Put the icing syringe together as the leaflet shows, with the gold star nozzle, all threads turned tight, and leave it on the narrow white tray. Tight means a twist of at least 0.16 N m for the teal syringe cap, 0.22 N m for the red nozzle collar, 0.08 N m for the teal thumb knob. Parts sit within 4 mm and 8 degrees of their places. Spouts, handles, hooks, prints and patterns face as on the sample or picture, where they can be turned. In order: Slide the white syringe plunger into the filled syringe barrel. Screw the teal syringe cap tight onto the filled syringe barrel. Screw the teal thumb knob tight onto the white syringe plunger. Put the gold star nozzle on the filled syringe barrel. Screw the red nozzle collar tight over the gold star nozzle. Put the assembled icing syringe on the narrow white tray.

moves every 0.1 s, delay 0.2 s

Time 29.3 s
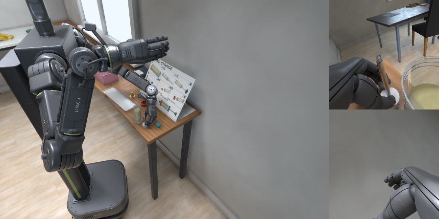C540 R491555394544516588589476460080t513490603i518589604m503590605r489590602l476588586e424621342 L472710468457587477453500588018t513477604i520445605m505446606r492466556l482468550e421646531

Lt500502500i500505500m500500499
Li500505500
Li500505500
Li500505500
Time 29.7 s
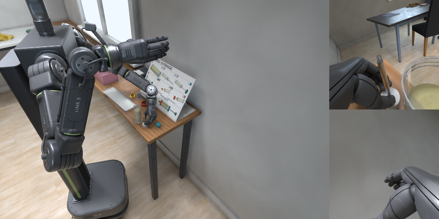C540 R491555394544516588589476460080t513490603i518589604m503590605r489590602l476588586e424621342 L472710468457587477453500588014t513477604i520451605m505449605r492466556l482468550e421646531

Li500505500m500499501
Lt500494499i499502499m500502500r500500499
Lt500497500i500502499m500501500r500499500
Lt500495500i500501500m500505500r500499500
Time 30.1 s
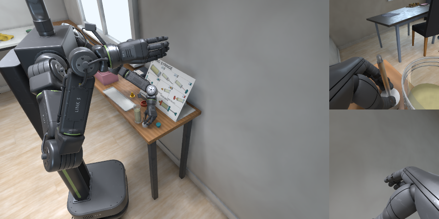C540 R491555394544516588589476460080t513490603i518589604m503590605r489590602l476588586e424621342 L472710468457587477453500588013t513478604i520457606m505448605r492466556l482468550e421646531

hold
Lt500496500m500505500
Lt500501500m500505500r500501500
Lm500505500
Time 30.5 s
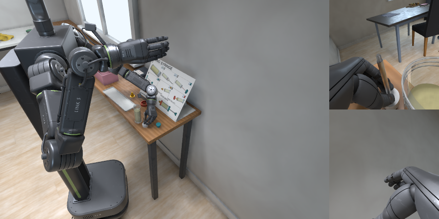C540 R491555394544516588589476460080t513490603i518589604m503590605r489590602l476588586e424621342 L472710468457587477453500588007t513474604i520457605m505452605r492466555l482468550e421646531

Lt500497499i499502499m500500499
Lt500491498i499504498m500501498r500500499l501499499
Lr500500497l501500498
Li499504499l501500498
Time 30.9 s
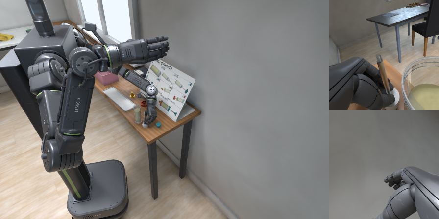C540 R491555394544516588589476460080t513490603i518589604m503590605r489590602l476588586e424621342 L472710468457587477453500588004t513473604i520458605m505456605r492467555l482468550e421646531

Lt501493498i498505499m499503499l500500498
Lt501492498i498506498m499504499r500500498l500500498
Lt501491497i498507497m500504498r500500498
Lt502490497r500500498l501499498
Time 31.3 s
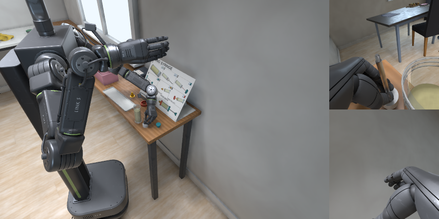C540 R491555394544516588589476460080t513490603i518589604m503590605r489590602l476588586e424621342 L472710468457587477453500588001t512471604i520458605m505456604r492467553l482467547e421646531

Lt502487496i499504498r500500498
Lt502484495r500500498l500499498
R502500502501500501500t500502501i500499500m500499500r500498500l500499501 L498496500t502482494m499503499r500500498
R509502504502500502500t500508502i500496501m500498500 L499489500r500499498l500500498
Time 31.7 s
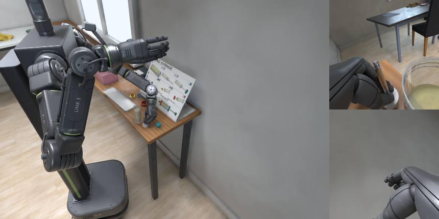C540 R491555394544516588589476460080t513490603i518589604m503590605r489590602l476588586e424621342 L472710468457587477453500588001t513473604i519462604m505457603r492467550l483467545e421645531

R519508508504499503500t500503501i500498501m500499500 L499478499t502483494i498503498m499504498l500499499
R531515512506499505500t500499500i500501500m500499500 L500466499m500506497
R537528519508499507500i500501500 L501455499
R538544526508499509500 L502446498r499499499l500499499e507482520
